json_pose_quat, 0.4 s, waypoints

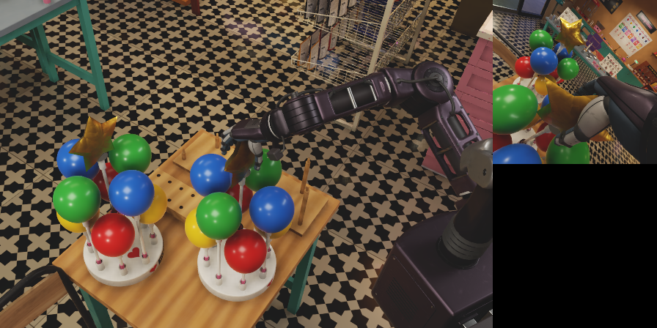R 459 194 447, 8 7 -99, 82 56 10, 66, tips 13 -1 105, 18 78 105, 3 78 105, -10 78 102, -23 79 90. Base. Camera -170 526 1204, 59 -32 -74, -44 -90 4
{"arm": {"position": [0.459, 0.194, 0.447], "rotation": [0.018, 0.466, 0.884, 0.049], "gripper": 0.066, "thumb": [0.013, -0.001, 0.105], "index": [0.018, 0.078, 0.105], "middle": [0.003, 0.078, 0.105], "ring": [-0.010, 0.078, 0.102], "little": [-0.023, 0.079, 0.090]}, "base": [0.000, 0.000, 0.000]}

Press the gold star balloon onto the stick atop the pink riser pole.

{"arm": {"position": [0.458, 0.194, 0.451], "gripper": 0.065, "thumb": [0.013, 0.000, 0.105], "index": [0.018, 0.078, 0.106], "ring": [-0.010, 0.079, 0.102], "little": [-0.023, 0.080, 0.090]}}
